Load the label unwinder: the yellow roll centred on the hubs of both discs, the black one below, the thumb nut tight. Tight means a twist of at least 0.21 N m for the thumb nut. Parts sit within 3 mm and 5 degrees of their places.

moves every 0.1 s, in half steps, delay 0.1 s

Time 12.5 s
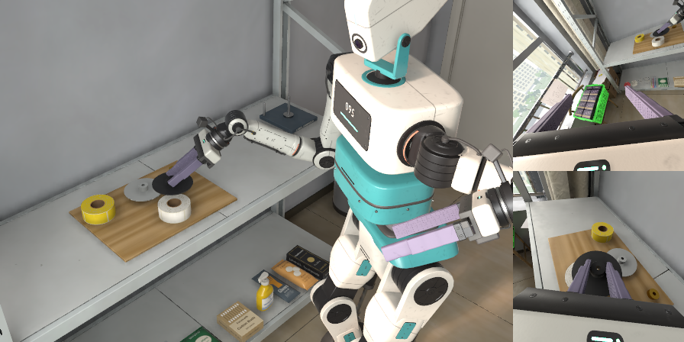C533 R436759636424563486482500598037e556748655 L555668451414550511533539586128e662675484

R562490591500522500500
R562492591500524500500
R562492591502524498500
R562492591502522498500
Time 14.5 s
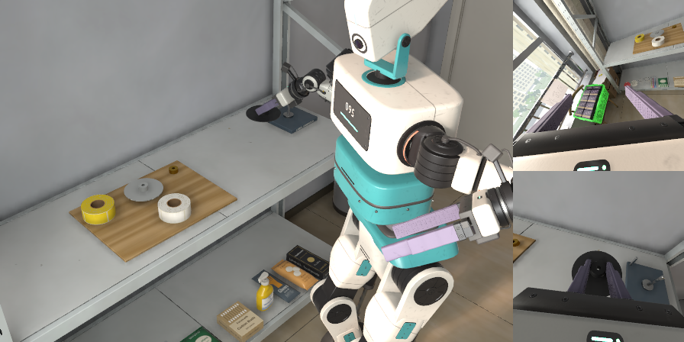C533 R506755737439564548562500578037e604733660 L555668451414550511533539586128e662675484

R532500543502512500500
R518500523
R508500511500502500500
R503500504500502500500
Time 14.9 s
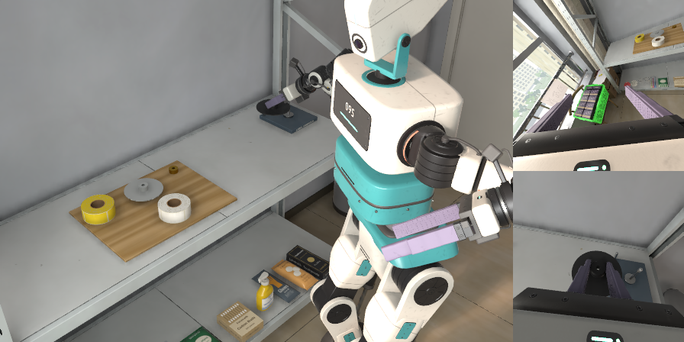C533 R512755745443563553568500574037e604732661 L555668451414550511533539586128e662675484

hold
hold
R512500522
R526500548
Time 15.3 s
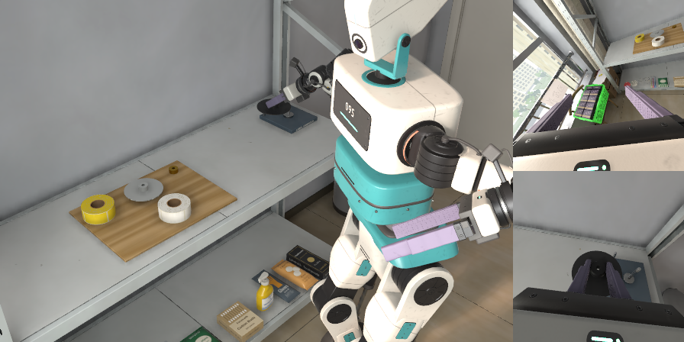C533 R512755746444563553568500573037e604732662 L555668451414550511533539586128e662675484

R538500569
R546502581
R547502583
R541504576502500498500
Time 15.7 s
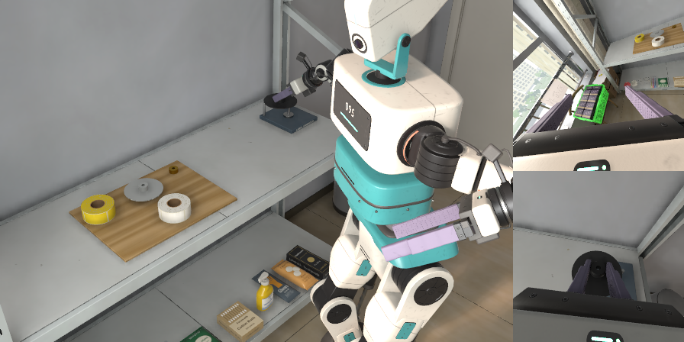C533 R521755762443564552568500573037e606726671 L555668451414550511533539586128e662675484

R532506555
R522510537
R511514516
R503520504
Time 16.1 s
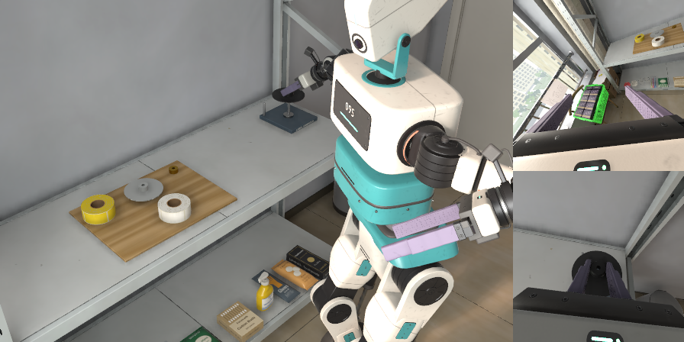C533 R527757773444564553568499573037e606723675 L555668451414550511533539586128e662675484

R500528500
R500528500
R500518500
hold
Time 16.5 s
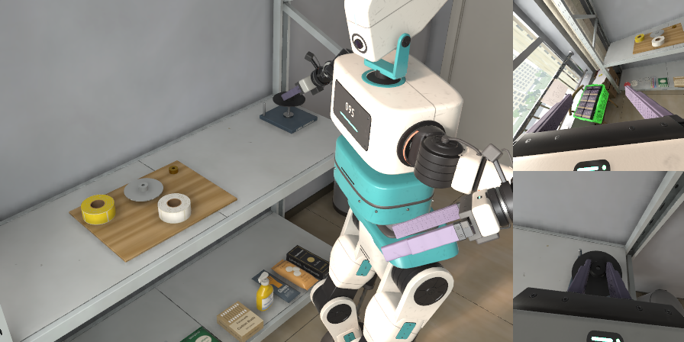C533 R527763773444564553568499573037e605725674 L555668451414550511533539586128e662675484

hold
hold
R500524500
R500548500
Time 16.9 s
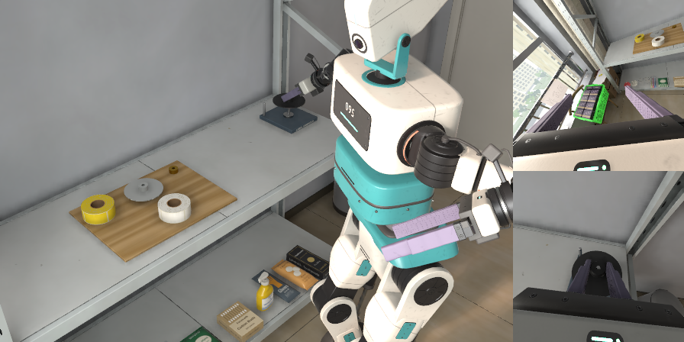C533 R527765773444564553568499573037e604725674 L555668451414550511533539586128e662675484

R500556498
R500552498
R500538500
R500522500
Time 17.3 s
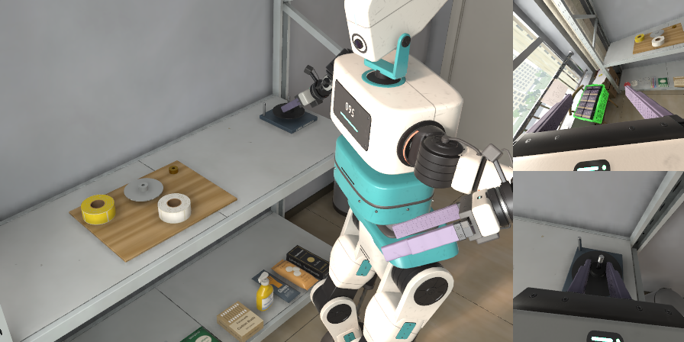C533 R527776773444563553568499573037e602728672 L555668451414550511533539586128e662675484

R502510500
hold
R500500500
hold
R500500500500500500540
R500500500500500500540
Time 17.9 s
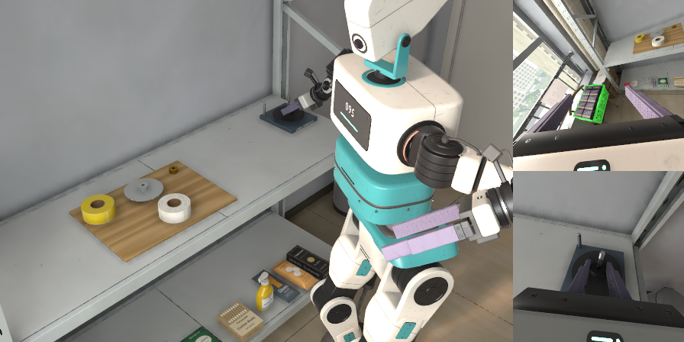C533 R527777773444564553568499573037e601729672 L555668451414550511533539586128e662675484

R500500500500500500540
R500500500500500500540
R500500500500500500540
R500500500500500500540
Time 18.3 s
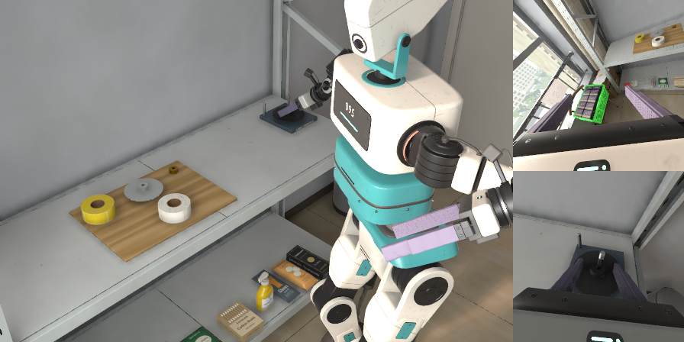C533 R527777773444564553568499573077e601729672 L555668451414550511533539586128e662675484

R500500500500500500540
R500500500500500500531
hold
hold
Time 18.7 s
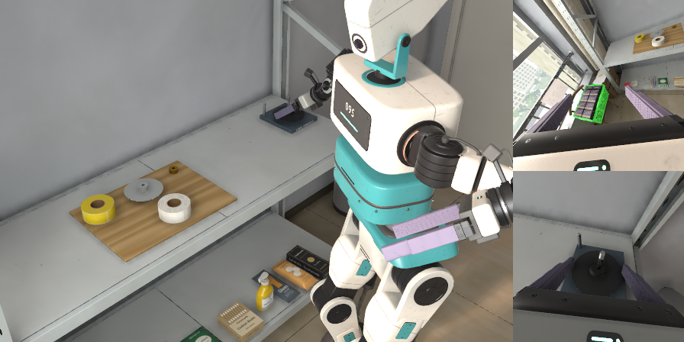C533 R527777773444564553568499573117e601729672 L555668451414550511533539586128e662675484

hold
hold
R502496498
R512476488
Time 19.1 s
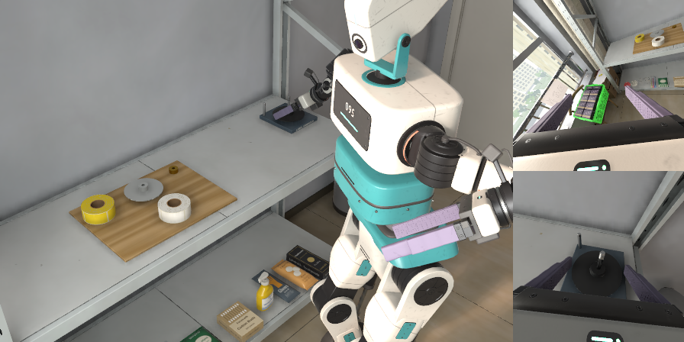C533 R527777773444564553568499573127e602729672 L555668451414550511533539586128e662675484

R522454476
R511436456500494500500
R490430439500488500500
R464440429498486500500
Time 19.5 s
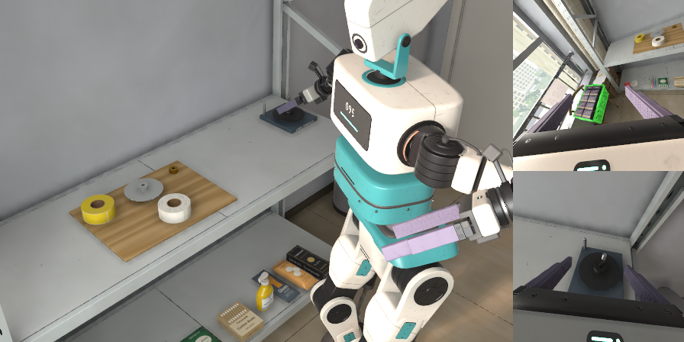C533 R529764764442564551565499576127e610725667 L555668451414550511533539586128e662675484

R440456421498484502500
R426468419500482502500
R422474420500482500500
R420480420498482500500
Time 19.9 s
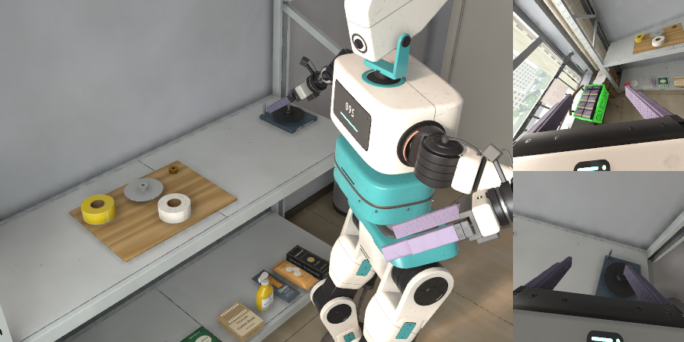C533 R514756746436564543555499583127e610725665 L555668451414550511533539586128e662675484

R420484420498482502500
R418486421500482502500
R416488421500482502500
R416492423500482502500
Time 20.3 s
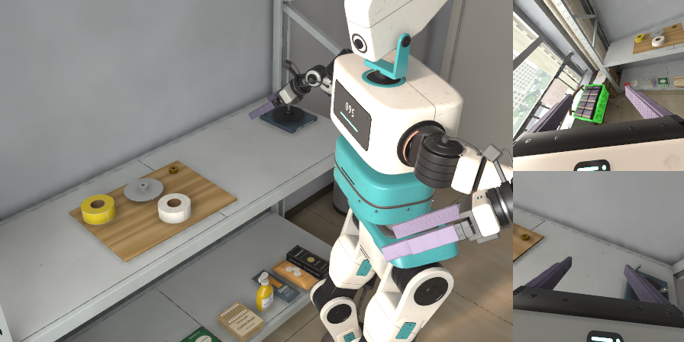C533 R496753728430563534544499590127e605729666 L555668451414550511533539586128e662675484

R418494423498482500500
R416494423498482500500
R416496423500482502500
R416498423500482502500
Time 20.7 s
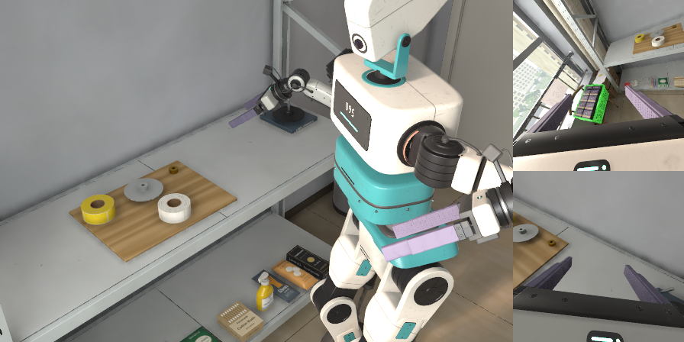C533 R478752711426562525531500595127e594735670 L555668451414550511533539586128e662675484

R416498425500482500500
R416500425498482500500
R416502425498482500500
R416502423500482502500
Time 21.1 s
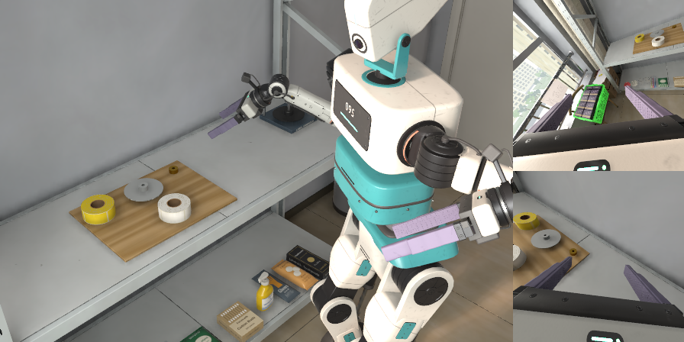C533 R459752694423562514519500598127e579739673 L555668451414550511533539586128e662675484

R418504423500482502500
R418504425498482502500
R416506425498482500500
R416508425500482500500
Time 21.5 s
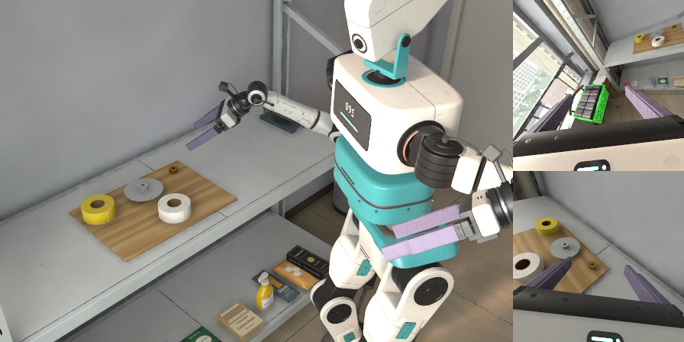C533 R441753677421562504505500600127e562741674 L555668451414550511533539586128e662675484

R418508425500482502500
R418510425498482502500
R418512425498482502500
R418512425500484502500
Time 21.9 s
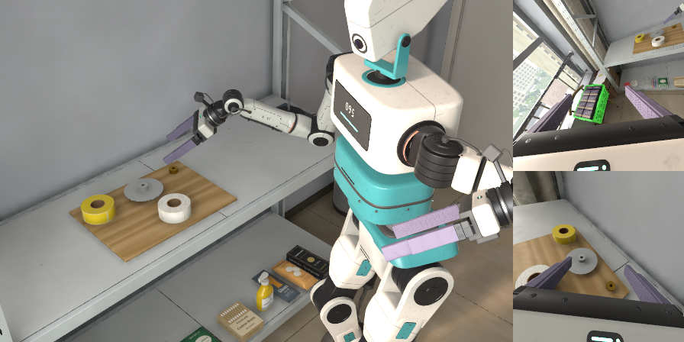C533 R422755660421561493492500600127e545741672 L555668451414550511533539586128e662675484

R418514425500484500500e424494468
R418516425498482500500e425490466
R420520424498482502500e427484466
R420524424498482502500e429480461
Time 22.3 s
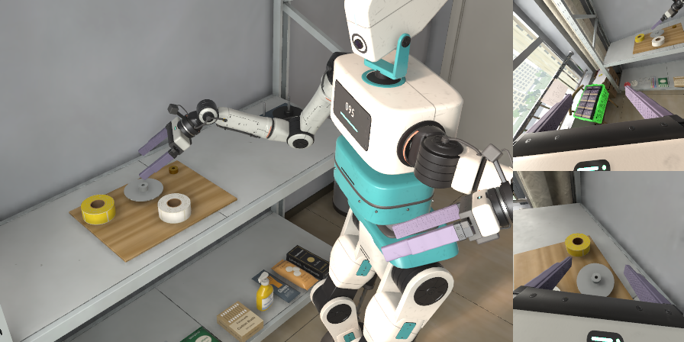C533 R404759644422561484479500598127e528739665 L555668451414550511533539586128e662675484

R422526424498482502500
R425528426500484502500
R429528429500484500500
R444524445498486500500
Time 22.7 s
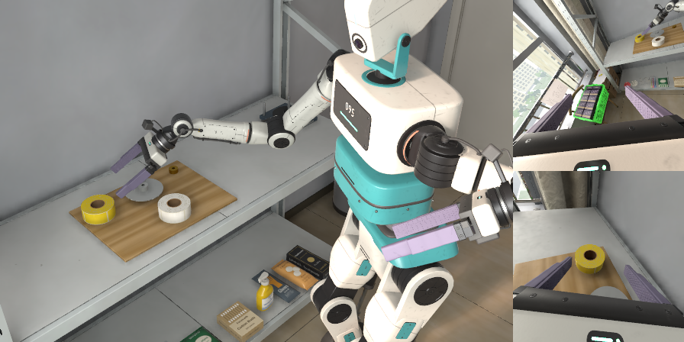C533 R387765628425561474467499594127e512732655 L555668451414550511533539586128e662675484

R463520462498492500500
R482514477498496500500
R494506489
hold
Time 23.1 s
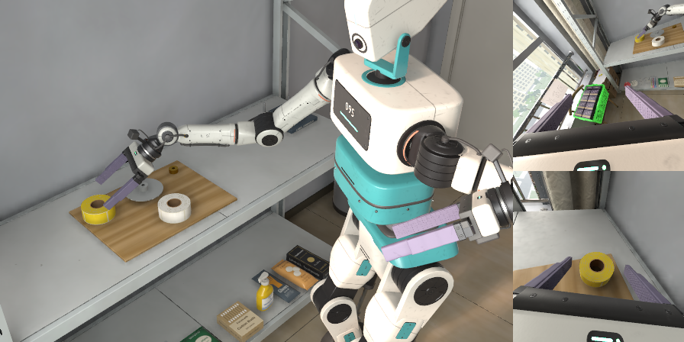C533 R382767622426560470463500593127e507728651 L555668451414550511533539586128e662675484

R500502498
hold
R500500500
R498504500
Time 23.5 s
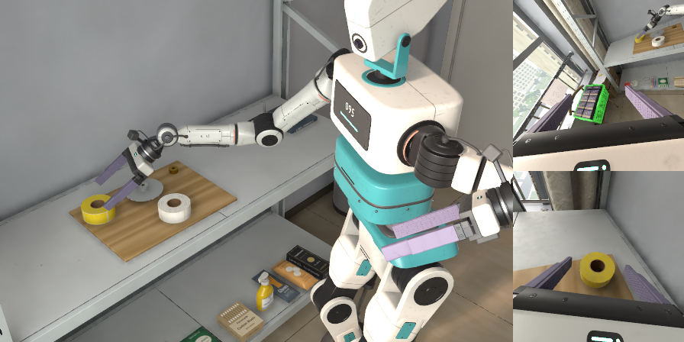C533 R382767622426560470463500593127e507728651 L555668451414550511533539586128e662675484

R489520496
R480538489
R478546490
R480544491
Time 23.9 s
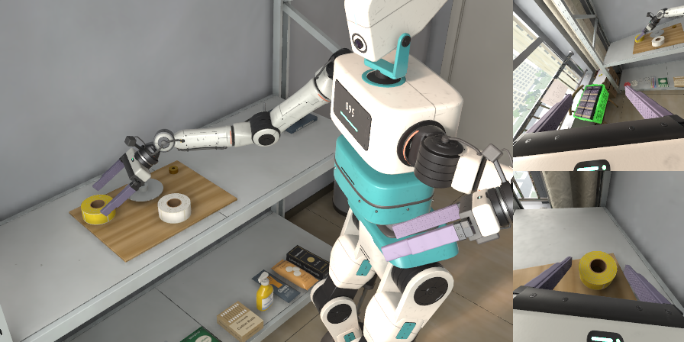C533 R379775620426560470463501593127e503725647 L555668451414550511533539586128e662675484

R483536493
R487526496
R494514499
hold
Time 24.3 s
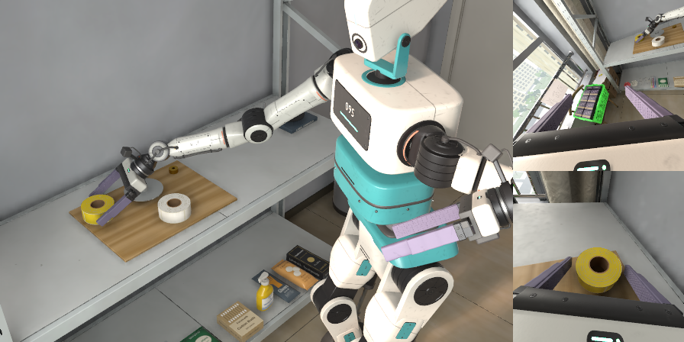C533 R376781619426560470463500593127e498720643 L555668451414550511533539586128e662675484

hold
hold
R500500500500500500460
R500500500500500500460
R500500500500500500460
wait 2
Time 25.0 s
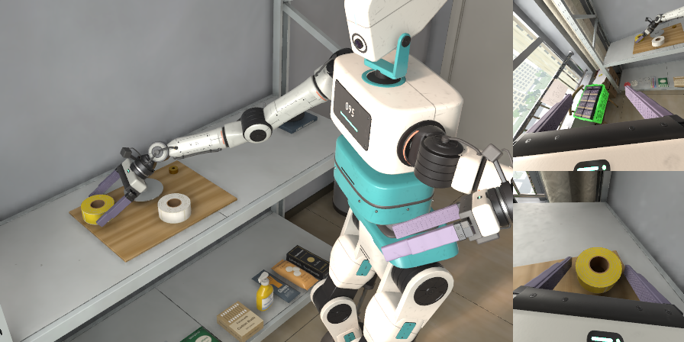C533 R376781619426560470463500593117e498720643 L555668451414550511533539586128e662675484

R500500500500500500460
R500500500500500500490
R500500500500500500490
R502488502500500500490
R505466505
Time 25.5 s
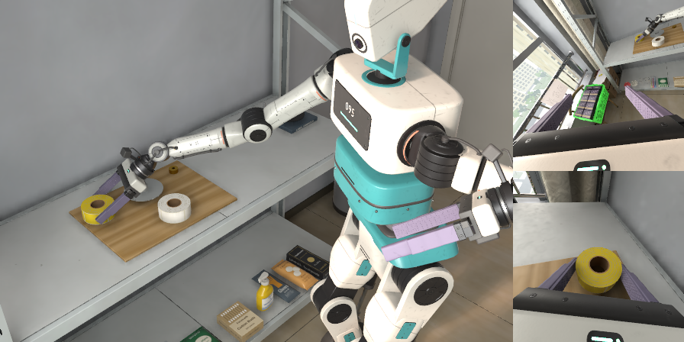C533 R376780619426560470463500593098e499720644 L555668451414550511533539586128e662675484

R517448519500502502500
R539444540500508502500e554552546
R554450556500512500500e567554548
R564458568500514500500e569546551
